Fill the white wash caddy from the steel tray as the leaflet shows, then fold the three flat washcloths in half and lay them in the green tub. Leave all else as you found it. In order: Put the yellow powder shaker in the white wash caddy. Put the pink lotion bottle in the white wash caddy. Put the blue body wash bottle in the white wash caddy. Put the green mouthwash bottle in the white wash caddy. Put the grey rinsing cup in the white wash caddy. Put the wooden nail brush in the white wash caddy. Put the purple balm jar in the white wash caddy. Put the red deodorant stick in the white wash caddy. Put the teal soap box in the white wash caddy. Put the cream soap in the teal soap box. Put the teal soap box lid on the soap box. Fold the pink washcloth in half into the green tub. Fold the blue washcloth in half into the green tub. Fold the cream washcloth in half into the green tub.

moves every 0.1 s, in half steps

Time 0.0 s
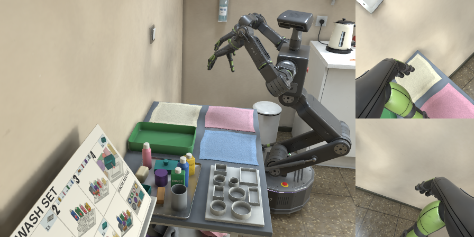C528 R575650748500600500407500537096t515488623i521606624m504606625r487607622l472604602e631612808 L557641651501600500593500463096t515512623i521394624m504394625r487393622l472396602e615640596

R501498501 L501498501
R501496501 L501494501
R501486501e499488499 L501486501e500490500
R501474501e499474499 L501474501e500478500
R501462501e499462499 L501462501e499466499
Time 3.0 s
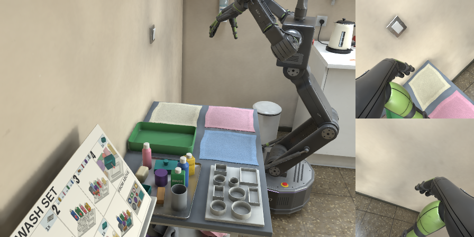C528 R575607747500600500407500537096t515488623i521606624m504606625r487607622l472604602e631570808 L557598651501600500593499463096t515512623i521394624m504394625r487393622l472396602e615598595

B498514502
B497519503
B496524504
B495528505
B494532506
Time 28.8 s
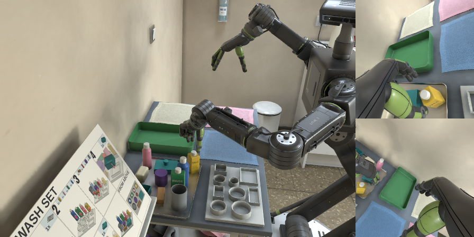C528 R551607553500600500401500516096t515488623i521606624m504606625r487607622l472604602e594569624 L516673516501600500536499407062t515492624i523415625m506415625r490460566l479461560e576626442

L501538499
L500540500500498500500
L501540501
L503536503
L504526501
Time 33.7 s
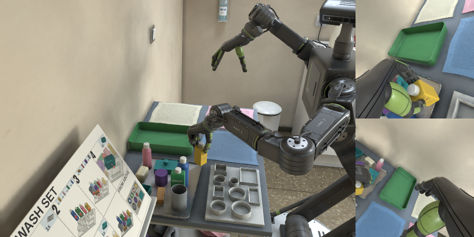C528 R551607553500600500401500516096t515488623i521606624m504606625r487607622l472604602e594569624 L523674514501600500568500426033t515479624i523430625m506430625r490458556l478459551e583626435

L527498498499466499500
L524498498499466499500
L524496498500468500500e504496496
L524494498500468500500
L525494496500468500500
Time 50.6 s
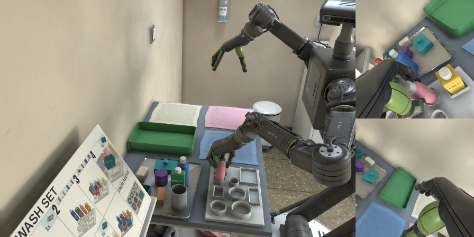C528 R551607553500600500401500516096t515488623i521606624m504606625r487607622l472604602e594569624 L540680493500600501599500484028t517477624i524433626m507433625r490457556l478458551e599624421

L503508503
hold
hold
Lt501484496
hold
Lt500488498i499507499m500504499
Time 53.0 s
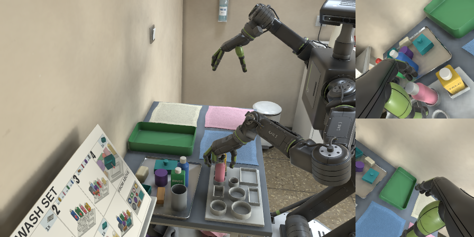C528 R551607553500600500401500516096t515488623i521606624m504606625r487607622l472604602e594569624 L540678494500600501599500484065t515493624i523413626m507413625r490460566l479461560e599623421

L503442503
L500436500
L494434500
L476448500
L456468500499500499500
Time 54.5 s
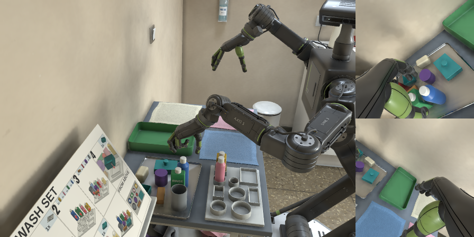C528 R551607553500600500401500516096t515488623i521606624m504606625r487607622l472604602e594570624 L508663492500600500599500483066t515494624i524413626m507413625r490460566l479461560e584622432

hold
hold
L500504503
L497510503
L493518505499500499500
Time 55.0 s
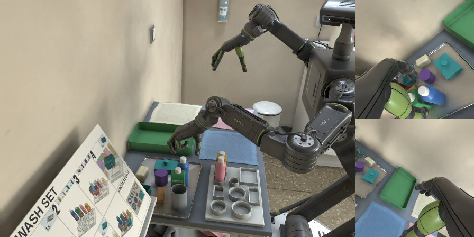C528 R551607553500600500401500516096t515488623i521606624m504606625r487607622l472604602e594570624 L507665492500600500599500484066t515494624i524413626m507413625r490460566l479461560e583622433

L492524503
L494530503
L497532503
L500534503
L503536503
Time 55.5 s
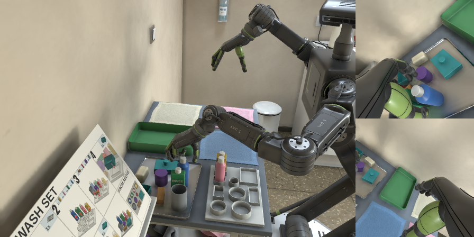C528 R551607553500600500401500516096t515488623i521606624m504606625r487607622l472604602e594570624 L506674493501600499599499483066t515494624i524413626m507413625r490460566l479461560e583626434

L503534503
L501530501
L501522501
L501514501e497498503
L503506503e500496500
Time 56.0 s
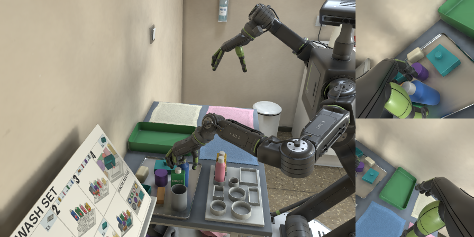C528 R551607553500600500401500516096t515488623i521606624m504606625r487607622l472604602e594570624 L506681493501600499599499483066t515494624i524413626m507413625r490460566l479461560e583628435

hold
hold
hold
Lt500494500i500504500m500505500
hold
Lt500494500i500504500m500505500
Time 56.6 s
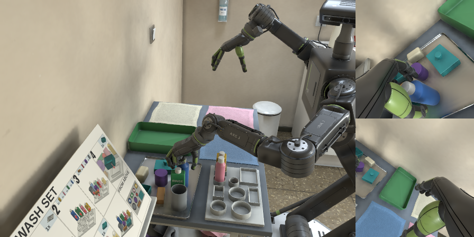C528 R551607553500600500401500516096t515488623i521606624m504606625r487607622l472604602e594569624 L506681493501600499599499483057t515489624i523416626m507417625r490460566l479461560e583628435

Lt500495500i500505500m500505500
Lt500496500i500505500m500505500
Lt500496500i500505500m500505500
Lt500496500i500505500m500505500
Li500505500m500505500
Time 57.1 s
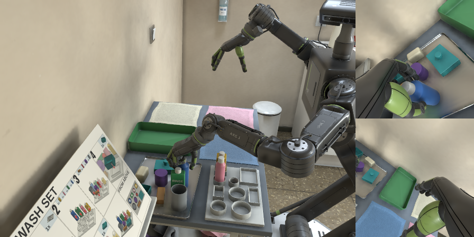C528 R551607553500600500401500516096t515488623i521606624m504606625r487607622l472604602e594569624 L506681493501600499599499483043t515483624i523423626m507425625r490460566l479461560e583628435

Lt500496500i500505500m500505500
Lt500496500i500505500m499500500
Lt500501500i500506500m500499500
Lt499500500i500501500m500501500
Lt500493499i500503499m500505499r500500499l500500499
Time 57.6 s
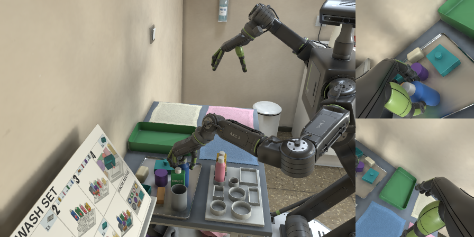C528 R551607553500600500401500516096t515488623i521606624m504606625r487607622l472604602e594569624 L506681493501600499599499483040t515483624i524428626m506426625r490460566l479461560e583628435

Lt501486498i499505499m500507499r500500497l500500497
Lt501488498i499504499m500505499
Lt501488498i499505499m500505499r500500497l501500497
Lt501488498m500506498r500500497l501499497
Li500506499r500500497
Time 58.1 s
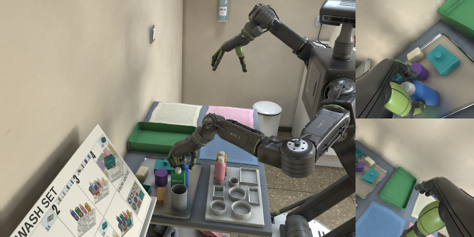C528 R551607553500600500401500516096t515488623i521606624m504606625r487607622l472604602e594569624 L506681493501600499599499483037t515480624i523428625m506428625r490460561l479460555e583628435

Lr500500497l500500498
L501492501t501487498r500499497l500500498
L501484501l500500498
L501472501t501486497r500499498l500499498
L503462503i499506498m500507498
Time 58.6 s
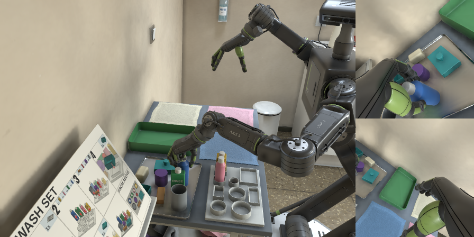C528 R551607553500600500401500516096t515488623i521606624m504606625r487607622l472604602e594569624 L506678493501600499599499484037t515480624i524429625m507427625r490459557l479459552e583627435

L504452504t501486497r499499498l500499499
L506444503t501484497i499508499m499508498l500499499
L513446498i499508499r499499499
L530460495r500498499
L545476490
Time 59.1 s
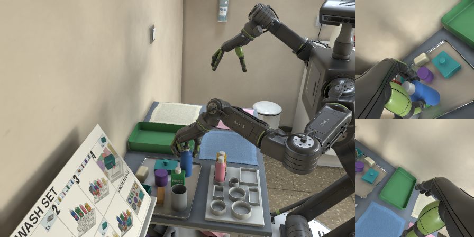C528 R551607553500600500401500516096t515488623i521606624m504606625r487607622l472604602e594569624 L510667492501600499599499484037t516480624i524429626m506428625r490457556l478458551e584623432

L555488485
L557494479
L551498471
L541500462
L528500452
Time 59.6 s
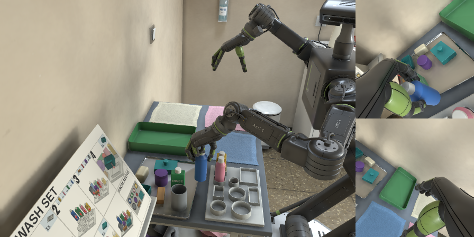C528 R552607553500600500401500516096t515488623i521606624m504606625r487607622l472604602e594569624 L522666484501600499599499484037t516480624i524429626m506428625r490457555l478458551e595620423

L521498445
L520500443
L523500443
L526502445
L529502448
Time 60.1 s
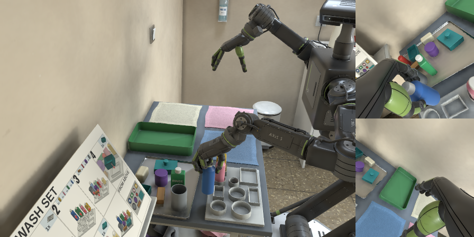C528 R551607553500600500401500516096t515488623i521606624m504606625r487607622l472604602e594570624 L528667468501600499599499484037t516480624i524429626m506428625r490457555l478458551e608616416

L535504453
L535506459
L530506468
L522508477
L515510484
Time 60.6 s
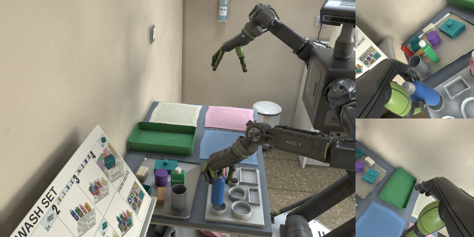C528 R552607553500600500401500516096t515488623i521606624m504606625r487607622l472604602e594570624 L535670459500600499599499484037t516480624i524429626m506428625r490457555l478458551e620611412

L508506491
L504502498
hold
hold
hold
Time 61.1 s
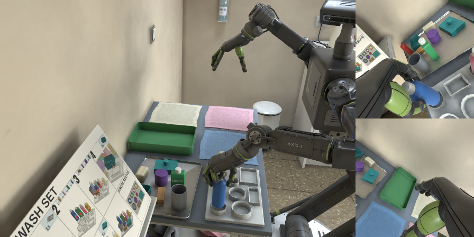C528 R551607553500600500401500516096t515488623i521606624m504606625r487607622l472604602e594570624 L535671458501600499599499484037t516480624i524429626m506428625r490457555l478458551e621610412

L504498501
L506504503499500501500
L507510504497500503500
L504514504
L503516503
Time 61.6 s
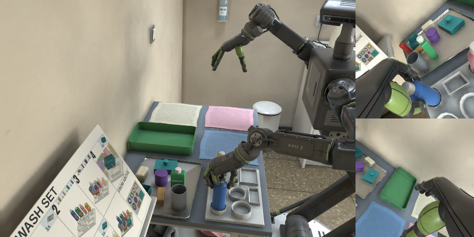C528 R551607553500600500401500516096t515488623i521606624m504606625r487607622l472604602e594570624 L536674458499600498599500484037t516480624i524429626m506428625r490457555l478458551e621610412

L503518503
L501514501
L501508501
hold
hold
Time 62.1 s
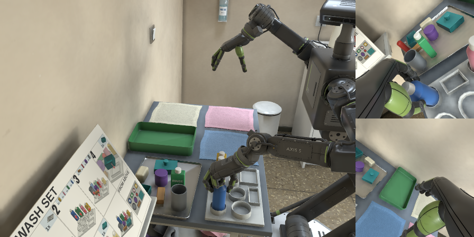C528 R551607553500600500401500516096t515488623i521606624m504606625r487607622l472604602e594570624 L536678458500600498599500484037t516480624i524429626m506428625r490457555l478458551e621611412

hold
L501498501t500492499i499504499m500504499
Lt500499500i500501500m500501500
Lt500502500i500498500m500498500
Lt500504500i500496500m500496500
Lt500509500i500488500m500489500r500501502l500501501
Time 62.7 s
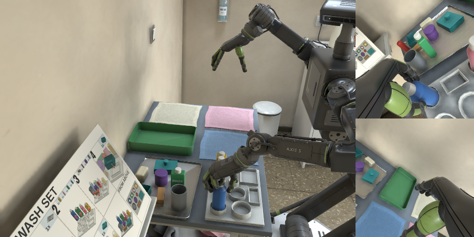C528 R551607553500600500401500516096t515488623i521606624m504606625r487607622l472604602e594570624 L536678458499600498599500484044t515484624i524425626m506424626r490457556l478458551e620611412

L504498501t500511500i500487500m500489500r500504504l500501503
Lt500507500i500491500r500501505l500501503
Li500497500r500501503l501502506
Lr500499505
Ll500500503
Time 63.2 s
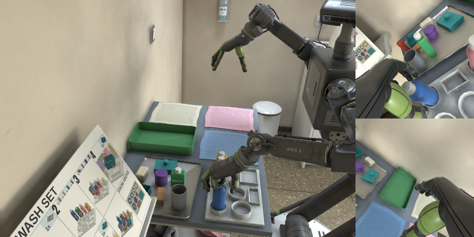C528 R551607553500600500401500516096t515488623i521606624m504606625r487607622l472604602e594570624 L536678458499600498599500484063t515492624i524414626m506414625r490459563l479461558e621611412

Ll500500502
Lr500500502
hold
Lr500501501
Lr500501501
L501490501
L501476501
L501460501
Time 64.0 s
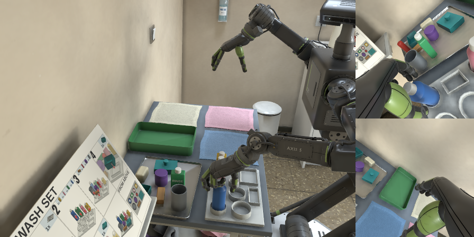C528 R551607553500600500401500516096t515488623i521606624m504606625r487607622l472604602e594570624 L536676458499600498599500484063t515492624i524414626m506414625r490460566l478461559e621611412

L503444503
L503436503500502500500
L499434504500504500500
L493446507500510500500
L483468512500522500500
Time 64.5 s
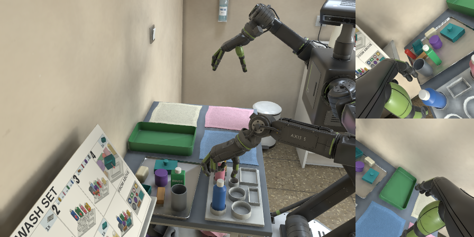C528 R552607553500600500401500516096t515488623i521606624m504606625r487607622l472604602e594570624 L535661459499600498598500480063t515492624i524414626m506414625r490460566l478461559e622609412

L478488518500530500500
L477496519500532500500
L477498519500532500500
L477498519500532500500
L475498521500532500500
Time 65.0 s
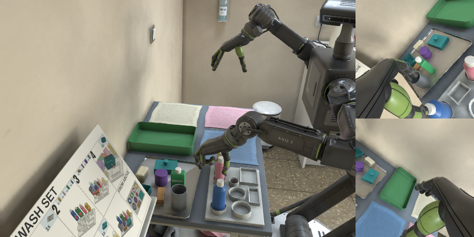C528 R551607553500600500401500516096t515488623i521606624m504606625r487607622l472604602e594570624 L528660463500600499588500453063t515492624i524414626m506414625r490460566l478461559e614613414

L475498521500532500500e464508510
L477498519500532500500
L477496519500532500500
L477500519500532500500
L477498519500532500500
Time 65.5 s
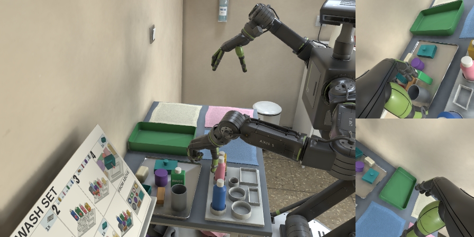C528 R551607553500600500401500516096t515488623i521606624m504606625r487607622l472604602e594569624 L521660468500600499570500429063t515492624i524414626m506414625r490460566l478461559e604616418

L477498519500532500500
L477498519500532500500
L477498519500534500500
L477498519500532500500
L477498519499532501500
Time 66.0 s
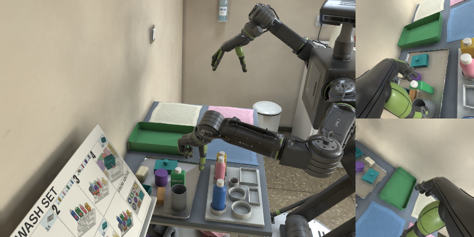C528 R551607553500600500401500516096t515488623i521606624m504606625r487607622l472604602e594569624 L514661473501600500545500411063t515492624i524414626m506414625r490460566l478461559e592619425

L477498519499532501500
L477498519500532500500
L477498519500532500500
L475500518500532500500
L475506518500532500500
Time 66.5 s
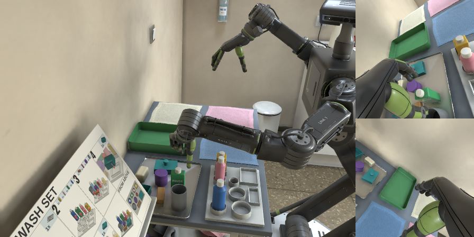C528 R551607553500600500401500516096t515488623i521606624m504606625r487607622l472604602e594569624 L507661478501600500517500401063t515492624i524414626m506414625r490460566l478461559e579621437

L479514516500530500500
L482520513499528501500
L485522510499522501500
L489518509500516500500
L495510506500510500500
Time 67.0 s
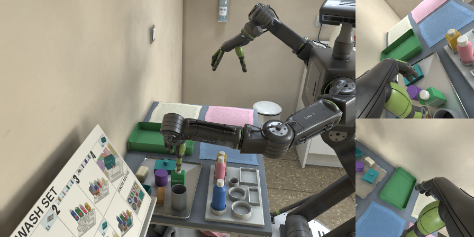C528 R551607553500600500401500516096t515488623i521606624m504606625r487607622l472604602e594569624 L502667481501600500494501400063t515492624i524414626m506414625r490460566l478461559e570622450

hold
hold
hold
hold
L501504501t500495500i500505500m501505500
L501510501i500510500
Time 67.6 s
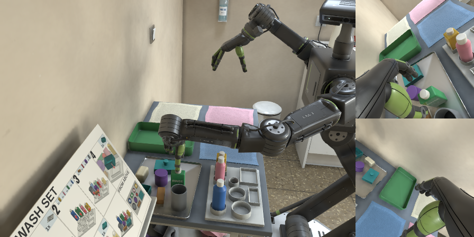C528 R552607553500600500401500516096t515488623i521606624m504606625r487607622l472604602e594569624 L502667481501600500492500400063t515492624i524414626m506415626r490460566l478461559e569622452

L503518503497500500500i500504500m500505500
L503522503t500496500i500505500m500505500
L503528503t500496500
L501532501500498500500t500496500m500503500
L501530501i500502500m500502500
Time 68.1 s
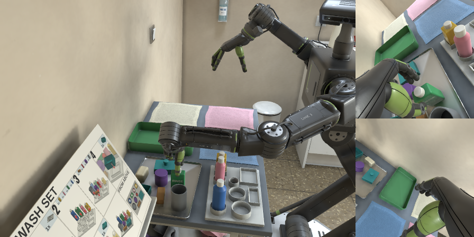C528 R551607553500600500401500516096t515488623i521606624m504606625r487607622l472604602e594569624 L501675481501600499492499400046t515485625i524424626m506423626r490460566l478461559e569625453

L501526501t500493499i500504499m500505499r500500498l501500499
L504518501t500499500i500500499m500500499r500500501l501500500
L503512503i500498500m500499500r500500501
L503504503r500500501l500500501
hold
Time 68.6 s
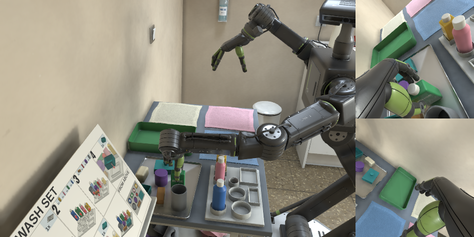C528 R551607553500600500401500516096t515488623i521606624m504606625r487607622l472604602e594569624 L501680481501600499492499400043t515482624i524424625m506424625r490460566l479461559e569627454

hold
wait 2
Lt500494500i500506500m500505500
hold
Li500506500m500505500
Lt500495500i500506500m500505500
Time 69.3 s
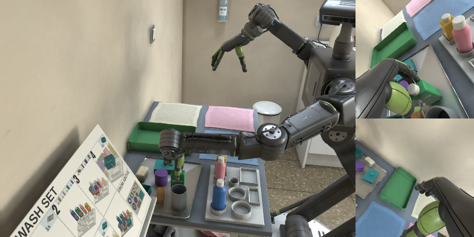C528 R551607553500600500401500516096t515488623i521606624m504606625r487607622l472604602e594569624 L501680481501600499493499400032t515477625i524430626m506429625r490460566l479461560e569627454

Li500506500m500505500
Lt500496500i500506500m500505500
Lt500495500i500501500m500505500
L504498501t500499500i500502500m500501500
Lt500493499i499504499m500502499r500500499l500500499
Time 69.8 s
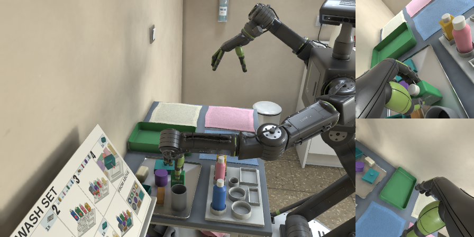C528 R551607553500600500401500516096t515488623i521606624m504606625r487607622l472604602e594569624 L501680481501600499492499400026t515475625i524434626m507434626r490460566l479461560e569627454

Lt501488497i499508498m500505498r500500497l500500497
Lt501484495i499509497m499507497l501500497
Lr500500497
Lt502484496i499509498m499508498r500500497l501499498
Lr500500497l501500498
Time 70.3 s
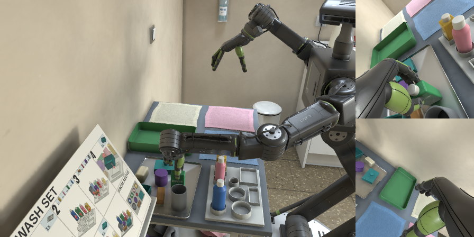C528 R551607553500600500401500516096t515488623i521606624m504606625r487607622l472604602e594569624 L501680481501600499493499400023t515473624i524435625m506435625r490460562l479461556e569627454

Lm500507498r500500497l500500498
Lr500500497l500500498
hold
L503492503r500499497l500499498
L503484503e497488500
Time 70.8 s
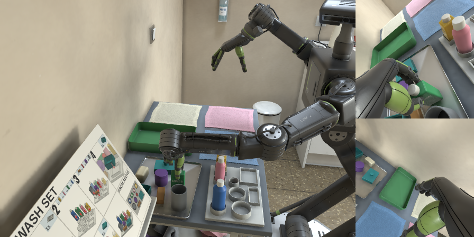C528 R551607553500600500401500516096t515488623i521606624m504606625r487607622l472604602e594569624 L501680481501600499492499400023t515473625i524436626m506435626r491459558l479460552e569627454

L504472504e496482496
L506460503m500507497r499499499l500499499
L507452504
L507448504
L510456504500492500500r500498499
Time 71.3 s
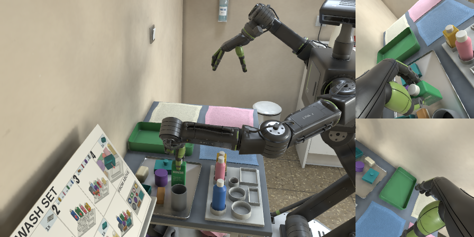C528 R551607553500600500401500516096t515488623i521606624m504606625r487607622l472604602e594569624 L502669482501600499493499400023t515473625i524436626m507435625r490458556l478459551e570623451

L516472501500478500500
L518486501500468500500
L520492499500464500500
L520494499500464500500
L521496501500466500500
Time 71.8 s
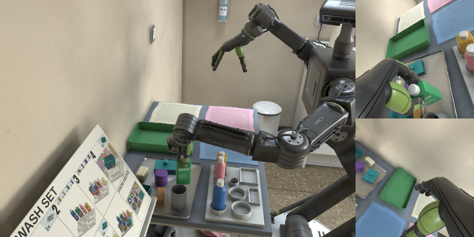C528 R551607553500600500401500516096t515488623i521606624m504606625r487607622l472604602e594569624 L506667481501600499523499403023t515473625i524436626m507435625r490457556l478459551e578623439

L521496501500466500500
L520496499500466500500
L518496501501464501500e533490468
L520496502501464501500
L521496501500466500500
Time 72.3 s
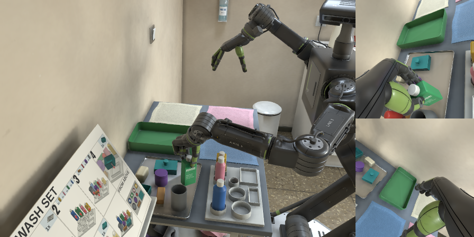C528 R551607553500600500401500516096t515488623i521606624m504606625r487607622l472604602e594569624 L511667481501600499553499415023t515473625i524436626m507435625r490457556l478459551e588622429

L520496499500466500500
L520496499500466500500
L520496499500466500500
L520496499500466500500
L518496501500464500500
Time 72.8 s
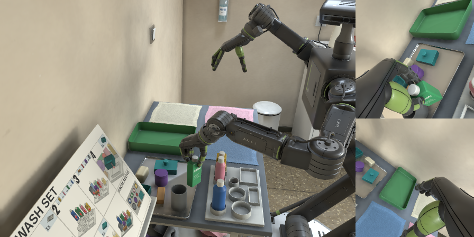C528 R551607553500600500401500516096t515488623i521606624m504606625r487607622l472604602e594569624 L516667480501600499577499436023t515473625i524436626m507435625r490457556l478459551e595620423

L518496501500464500500
L518496501500466500500
L520496499500466500500
L520496499500464500500
L520496499500464500500
